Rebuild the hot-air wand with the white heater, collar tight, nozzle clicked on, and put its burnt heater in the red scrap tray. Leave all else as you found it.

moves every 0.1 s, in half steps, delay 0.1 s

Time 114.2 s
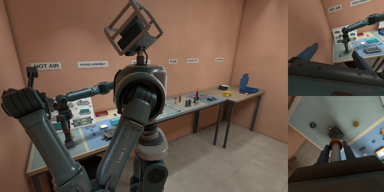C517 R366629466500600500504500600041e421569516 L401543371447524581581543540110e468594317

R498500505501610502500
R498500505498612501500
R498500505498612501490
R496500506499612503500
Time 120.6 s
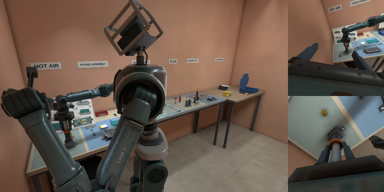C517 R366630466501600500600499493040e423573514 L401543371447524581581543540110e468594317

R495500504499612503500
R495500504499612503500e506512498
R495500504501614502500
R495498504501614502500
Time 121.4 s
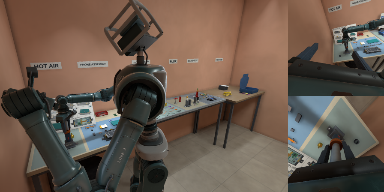C517 R367630466501600500483500401040e425581511 L401543371447525581581543540110e468594317

R495498504499612503500
R495498504499614503500
R495498504499614503500
R495498504499608503500
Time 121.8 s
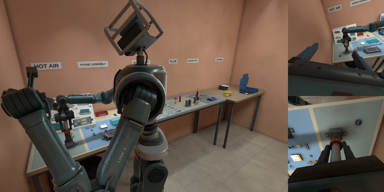C517 R367630466501600500416501446040e427585508 L401543371447525581581543540110e468594317

R495496504499584503500e505512491
R495496504499556503510
R495496504499512503507
R495498504501472502500
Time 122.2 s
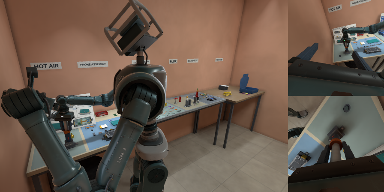C517 R367630466501600500400501505042e428588505 L401543371447524581581543540110e468594317

R498502501501432502500
R500500500501404502500
R502500499502392499500
R500500500502390499500
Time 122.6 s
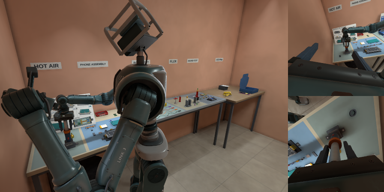C517 R366630467500600500413500452047e427585508 L401543371447525581581543540110e468594317

R500500500502390499500
R500500500502390499500
R500500500502388499500e491474515
R500500500502390499500
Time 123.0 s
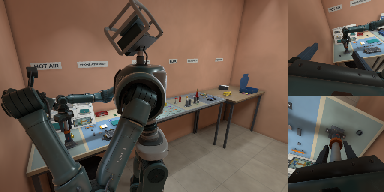C517 R366630467500600500467500406047e426582510 L401543371447525581581543540110e468594317

R501500502502390499500
R501500502502390499500
R502500499501390497500
R500500500502390499500
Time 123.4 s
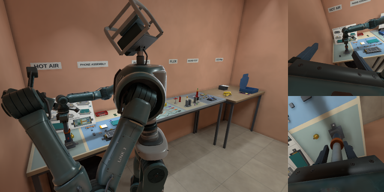C517 R366630467500600500548500412048e424577513 L401543371447525581581543540110e469594317

R500502500502390499500
R500500500502390499500
R500500500499390498500
R500500500500390500500
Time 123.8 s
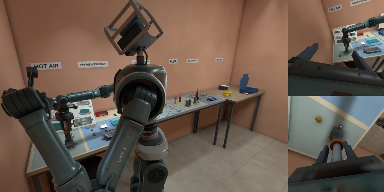C517 R366630467500600500597500476047e423574514 L401543371447525581581543540110e468594317

R500500500502388499500
R501500502502388499500
R500500500502390499500
R500500500502390499500
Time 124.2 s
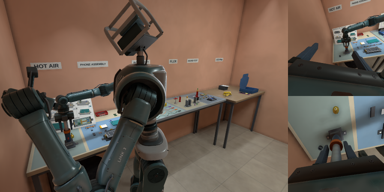C517 R366630467500600500583500556047e422571515 L401543371447525581581543540110e468594317

R500500500502390499500
R500500500500396500500
R500500500500418500500
R500500500500444500500
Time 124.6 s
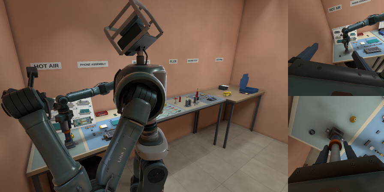C517 R366630467500600500516500599047e421569516 L401543371447525581581543540110e468594317

R500500500500472500500
hold
hold
R500500500500520500485e498494501
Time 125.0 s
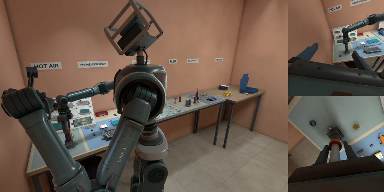C517 R366630467500600500489500599048e421568516 L401543371447525581581543540110e468594317

R500500500500542500500
R497500503500572500500
R498500505500598500500
R498500505500612500500
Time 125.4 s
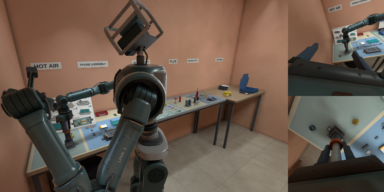C517 R366630466500600500519500598041e421568516 L401543371447524581581543540110e469594317

R498498505498612501500
R496498506499614503500
R496498506499614503500e502508499
R496498506499614503500
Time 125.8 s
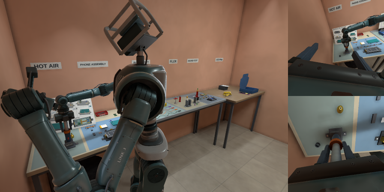C517 R366630466501600500585499553041e422572515 L401543371447525581581543540110e469594317

R496498506499614503500
R496498506499612503500
R496498506501612502500
R496498506501614502500
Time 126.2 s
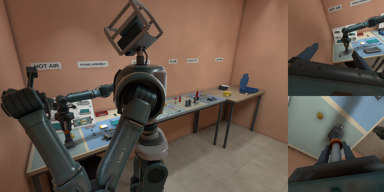C517 R366630466501600499596499473041e423574514 L401543371447525581581543540110e468594317

R496498506501614502500e506512498
R496498506501614502500
R495498504501614502500
R495498504501614502500
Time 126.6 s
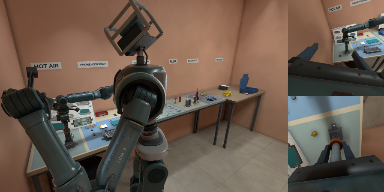C517 R366630466501600499544499410041e424578513 L401543371447524581581543540110e468594317

R495498504501612502500
R495498504501614502500
R495496504501612502500e508514492
R495496504499614503500
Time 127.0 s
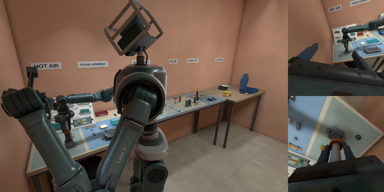C517 R367630466501600500463500407041e426582510 L401543371447525581581543540110e468594317

R495496504499614503500
R495496504499612503500
R495496504499608503500e507516486
R495496504499586503500
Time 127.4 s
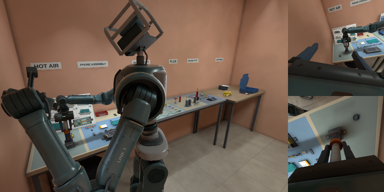C517 R367630466501600500406501465041e427586507 L401543371447525581581543540110e468594317

R495496504502554504510
R495496504502512504507
R496498502499472503500
R500500500500432500500
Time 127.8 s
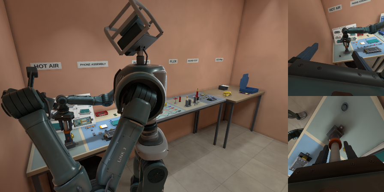C517 R366630467500600500400500504049e428588505 L401543371447525581581543540110e468594317

R502500499502404499500
R500500500502392499500
R500500500502388499500
R500500500502388499500
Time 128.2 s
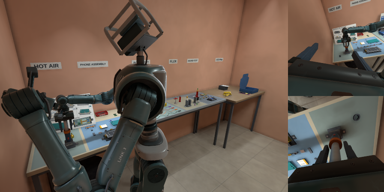C517 R366630467500600500418500443048e427585508 L401543371447525581581543540110e468594317

R500500500500388500500e490476517
R500500500500390500500
R500500500502390499500
R500502500502390499500
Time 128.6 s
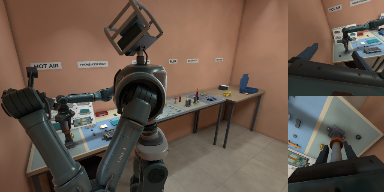C517 R366630467500600500487500401048e425580512 L401543371447524581581543540110e468594317

R501500502502388499500
R502500499502390499500
R500500500502390499500
R500500500502388499500
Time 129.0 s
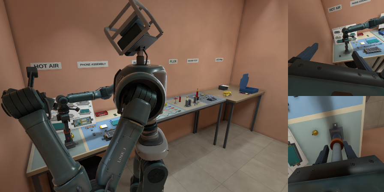C517 R366630467500600500564500424048e424577514 L401543371447525581581543540110e468594317

R498500501502390499500
R500500500502390499500
R500500500502390499500
R500500500502390499500
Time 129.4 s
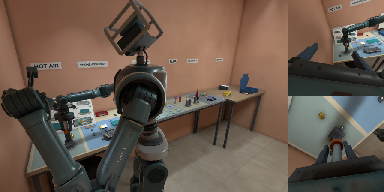C517 R366630467500600500600500497048e423573515 L401543371447525581581543540110e468594317

R501500502502388499500
R501500502501390497500
R500500500501388497500e496482506
R500500500500390500500
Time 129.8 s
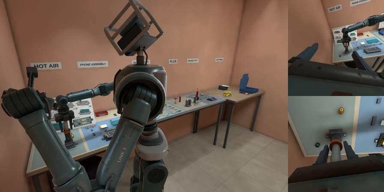C517 R366630467500600500569500572048e422571516 L401543371447525581581543540110e468594317

R500500500500396500500
R500500500500418500500
R500500500500446500500
R500500500500472500500
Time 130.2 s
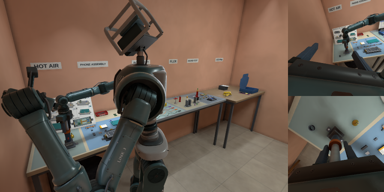C517 R366630467500600500502500600048e421568516 L401543371447525581581543540110e468594317

hold
hold
R500500500500518500485
R500500500500540500500
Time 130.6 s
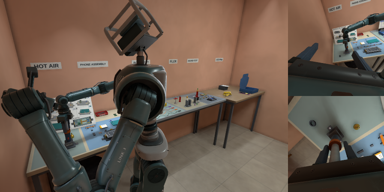C517 R366630467500600500490500599048e421568516 L401543371447525581581543540110e468594317

R498500505500568500500
R498500505500594500500
R498500505501606502500e502506499
R498500505501608502500
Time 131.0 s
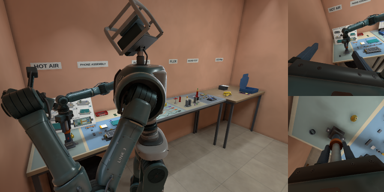C517 R366630466500600500535500594040e421569516 L401543371447524581581543540110e468594317

R498500505500608500490
R498500505498608501500
R498500505499608503500
R498500505499608503500
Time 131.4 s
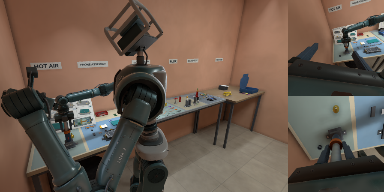C517 R366630466501600500592499540040e422572515 L401543371447524581581543540110e468594317

R497500503499608503500e504508498
R497500503499608503500
R495500504499608503500
R495500504499608503500
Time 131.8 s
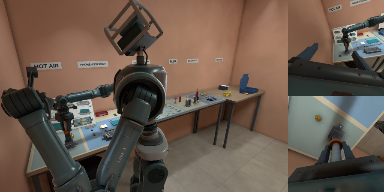C517 R366630466501600500593499462040e423574514 L401543371447525581581543540110e468594317

R495498504501608502500
R495498504501608502500
R495498504501608502500
R495498504501604502500e505510496
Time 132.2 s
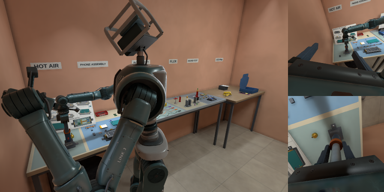C517 R367630466501600500538499408040e424578512 L401543371447525581581543540110e468594317

R495498504501580502500
R495498504501554502500
R495498504501542502500
R495498504501538502500
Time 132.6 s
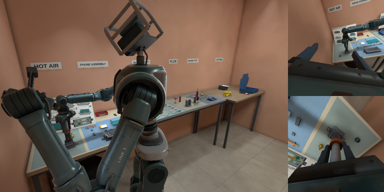C517 R367630466501600500481500402040e425580511 L401543371447524581581543540110e468594317

R495498504501538502500
R495498504501540502500
R495498504501540502500
R495498504501538502500
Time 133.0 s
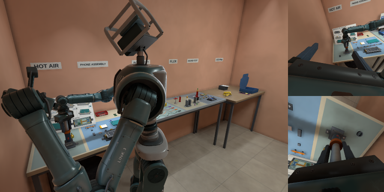C517 R367630466501600500454500411040e426582510 L401543371447524581581543540110e468594317

R495498504501538502500
R495498504501540502500
R495498504501540502500
R495498504501538502500
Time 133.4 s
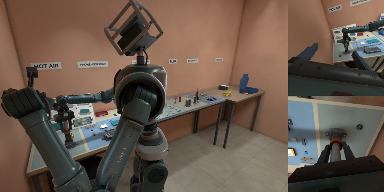C517 R367631466501600500431501427040e426584509 L401543371447524581581543540110e468594317

R495496504501538502500
R495496504501538502500e501500502
R495496504501538502500
R495496504501538502500
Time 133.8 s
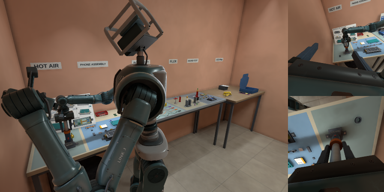C517 R367631466501600500414501449040e427585508 L401543371447524581581543540110e468594317

R495496504501540502500
R495496504501540502500
R495496504501540502500
R495496504501538502500
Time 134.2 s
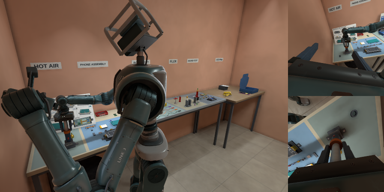C517 R367631466501600500403501474040e427586507 L401543371447525581581543540110e468594317

R495496504501538502500
R495496504501540502500
R495496504501540502500
R495496504501538502500
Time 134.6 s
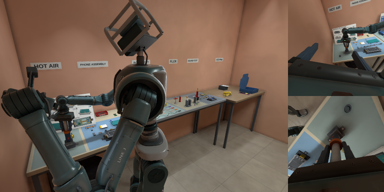C517 R367631466501600500400501501040e428588506 L401543371447525581581543540110e468594317

R495496504499532503500
R500500500500500500500
hold
hold
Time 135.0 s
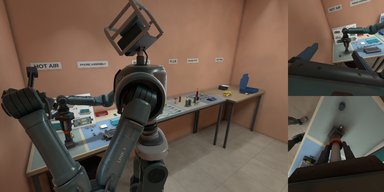C517 R367631467501600500401501516040e429589505 L401543371447525581581543540110e468594317

hold
hold
R500500500500496500510
R500500500500496500509
hold
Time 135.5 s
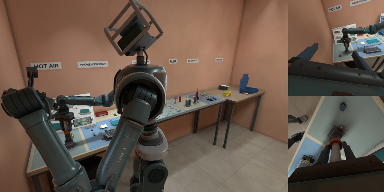C517 R367631467501600500401501514046e428589505 L401543371447525581581543540110e468594317

R500496500500488500500
R500490500500470500500
R500486500500440500500
R500486500500412500500
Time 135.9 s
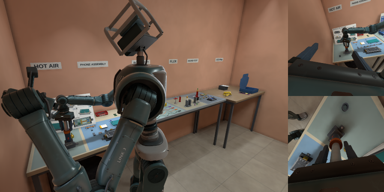C517 R367630467501600500400501503049e428588505 L401543371447525581581543540110e468594317

R500484500500394500500
R500484500502390499500
R501482502502388499500
R500480500499388498500
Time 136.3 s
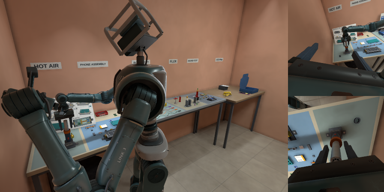C517 R367626467501600500424501435049e426583509 L401543371447525581581543540110e468594317

R500476500499390498500
R500472500500388500500e487466516
R500472500500390500500
R501472502501388497500
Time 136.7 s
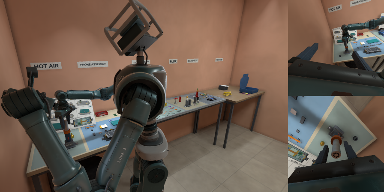C517 R367621466501600500499500400049e424577512 L401543371447525581581543540110e468594317

R501470502501388497500
R500468500500388500504
R500468500500390500500
R499466503500388500500
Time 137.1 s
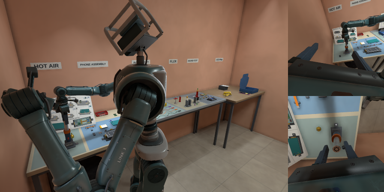C517 R367613466501600500580499441053e421570515 L401543371447525581581543540110e468594317

R496466506501388502500
R496466511502390504500
R494468516502390506500
R492472521502390506500
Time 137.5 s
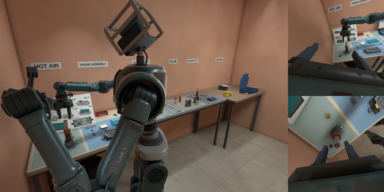C517 R366607468499600500600501510053e420565517 L401543371447525581581543540110e468594317

R489482531505388507500
R487492540506388508500
R485506546507388510500
R483518546510390513500
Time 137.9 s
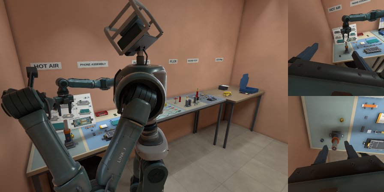C517 R364603474494600499559505581053e422561523 L401543371447524581581543540110e468594317

R483530546510406513500
R485540546508434514500
R484560544504462515500
R484580539500484520500
